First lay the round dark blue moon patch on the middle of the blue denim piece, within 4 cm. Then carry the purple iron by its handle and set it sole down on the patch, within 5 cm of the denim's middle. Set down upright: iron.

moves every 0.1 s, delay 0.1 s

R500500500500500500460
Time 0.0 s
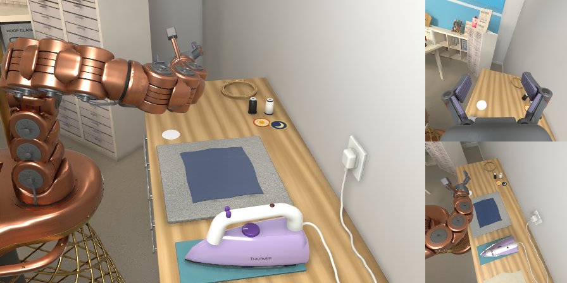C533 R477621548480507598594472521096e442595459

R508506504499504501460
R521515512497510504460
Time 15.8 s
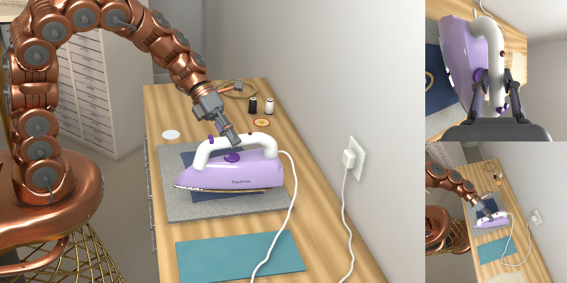C533 R515659499552561440510426434028e443580518

R492506544500499498500
R493512538
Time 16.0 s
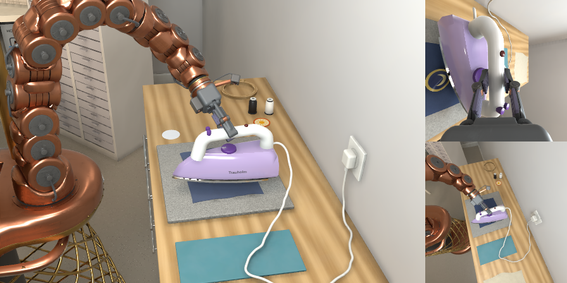C533 R513659509552561440509426433028e443580525

R494517526
R496520516
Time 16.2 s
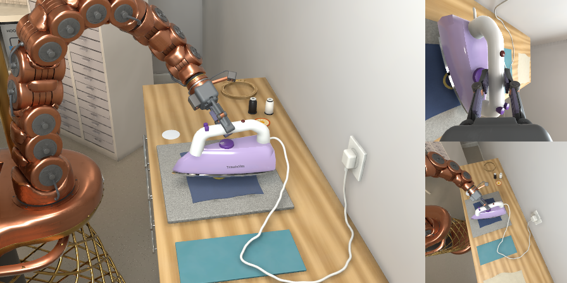C533 R512662518554560441509426433028e443582531

R498517507
R498511504
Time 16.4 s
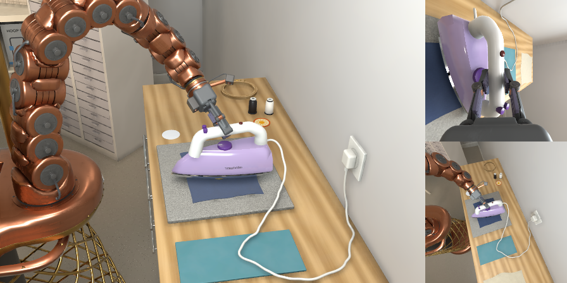C533 R512666521554560441509426433028e445585536

R498506502
R499503501e500502506
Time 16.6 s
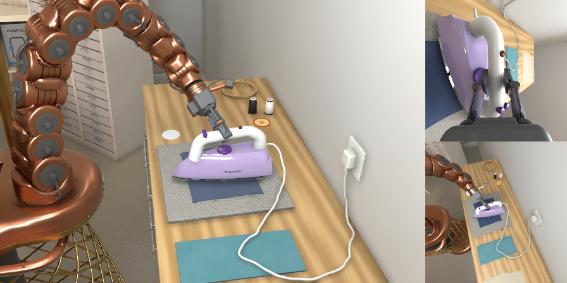C533 R511670522554560440509426434028e446587538

R499501501
hold
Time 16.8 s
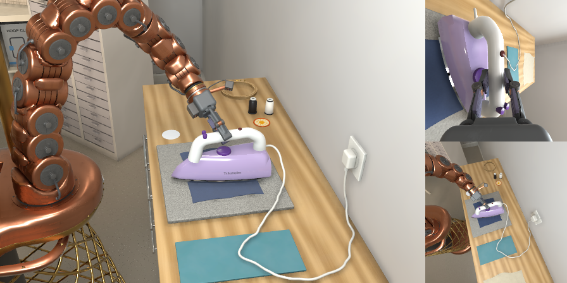C533 R511671522553560440510426434028e446587539

hold
hold
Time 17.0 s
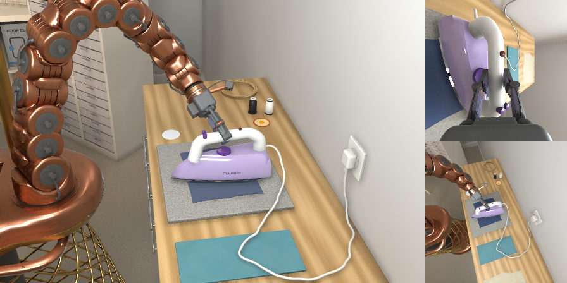C533 R511671522553560440510426434028e446587539

R499497501500500500500
hold
R499498500
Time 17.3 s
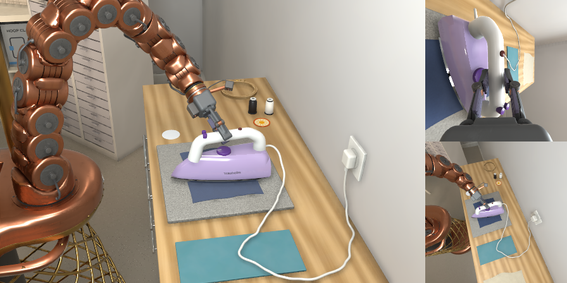C533 R511671522553560440510425434028e446587539

hold
hold
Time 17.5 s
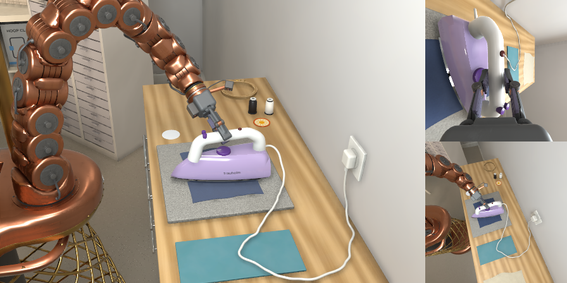C533 R511671522553560440510426434028e446587539

hold
R499497501500500500500
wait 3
R500500499500500500515
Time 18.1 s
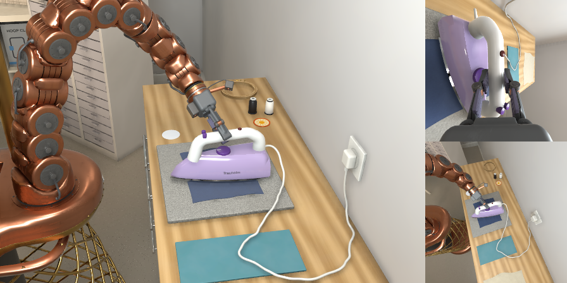C533 R511671522553560440510426434028e446587539

hold
hold
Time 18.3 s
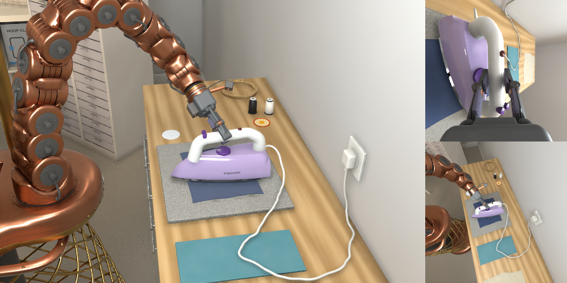C533 R511671522553560440510426434030e446587539

hold
hold
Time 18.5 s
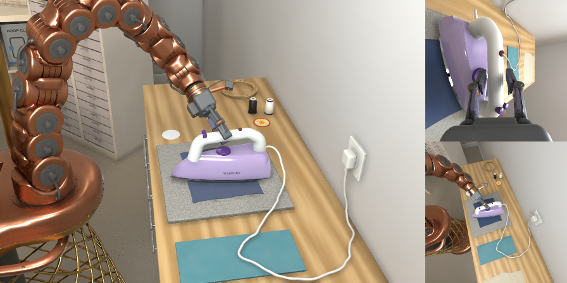C533 R511671522553560440510426434043e446587538

hold
R499499502
R496496505500500499500
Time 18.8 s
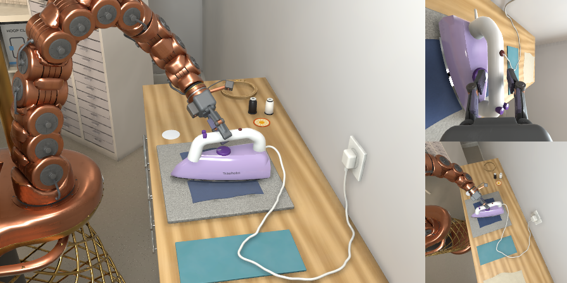C533 R511671522553560440510426434043e446587539

R491492510
R487486514
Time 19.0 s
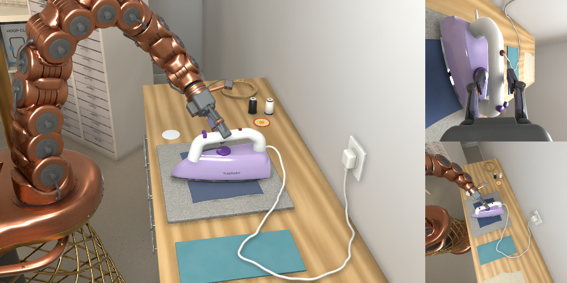C533 R510670523553560440509426434043e445587539

R487480515
R488473513
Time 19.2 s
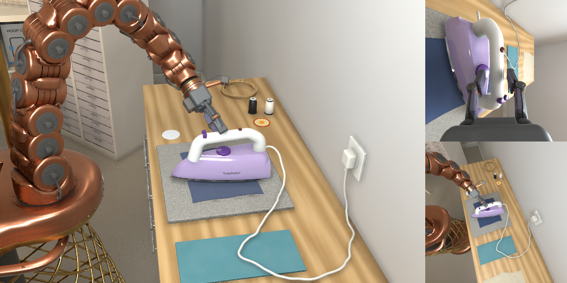C533 R508668526554560441509426434043e443585540

R489469511
R492468509500500500500
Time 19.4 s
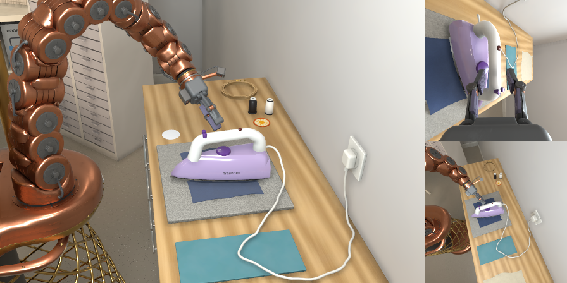C533 R505662529554560441509426433043e439582539

R494469507
R496474506
